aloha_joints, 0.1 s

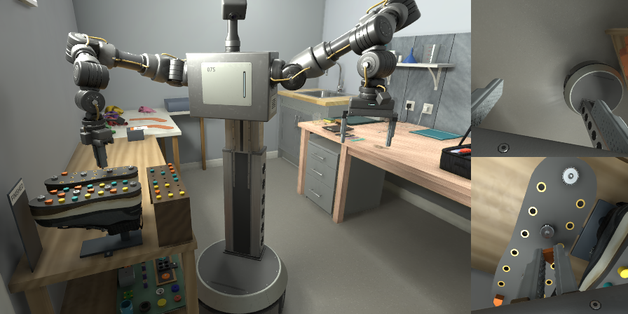R joints 110 36 -121 99 -68 13 -13, 540 -298 226, 0 1 -100, 27 96 1, 12. L joints -12 122 5 120 -66 23 130, 366 516 328, 0 0 -100, 0 -100 0, 110. Torso joints 803. Base. Camera 1236 421 569, -89 -31 -34, -33 95 -1
[-0.205, 2.134, 0.091, 2.093, -1.156, 0.400, 2.264, 1.00, 1.925, 0.622, -2.114, 1.732, -1.194, 0.235, -0.224, 0.11, 0.803, 0.000, 0.000, 0.000]

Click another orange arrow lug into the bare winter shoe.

[-0.207, 2.134, 0.091, 2.091, -1.155, 0.400, 2.263, 1.00, 1.887, 0.606, -2.127, 1.478, -1.218, 0.290, -0.153, 0.00, 0.803, 0.000, 0.000, 0.000]
